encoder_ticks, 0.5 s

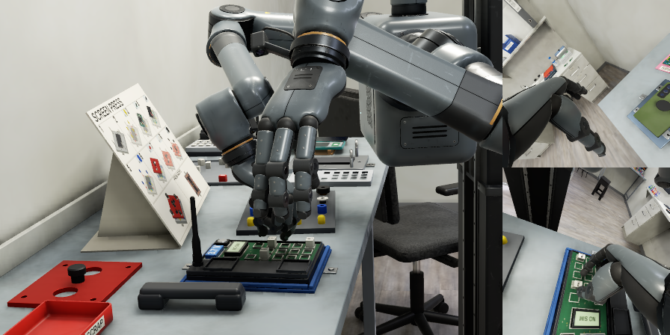R joints 98 24 -88 109 120 -59 -53, 313 131 52, 10 -17 -98, -83 52 -18, 10, tips 17 28 124, 25 65 125, 6 44 75, -13 40 67. L joints -42 61 64 134 53 -106 61, 283 597 248, -2 2 -100, -39 -92 -1, 96, tips 17 13 122, 29 -106 123, 6 -107 125, -18 -107 121. Torso joints 636. Base. Camera 297 1381 460, 4 -97 -23, -100 -2 -6
3162,2318,1043,3288,3412,1377,1441,10,17,28,124,25,65,125,6,44,75,-13,40,67,1573,2740,2779,3569,2649,847,2745,96,17,13,122,29,-106,123,6,-107,125,-18,-107,121,636,0,0,2048

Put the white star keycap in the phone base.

3176,2514,1096,3413,3491,1319,1396,12,17,27,124,25,66,125,6,44,74,-13,40,66,1573,2740,2780,3570,2650,846,2746,96,17,13,122,29,-106,123,6,-107,125,-18,-107,121,636,0,0,2048
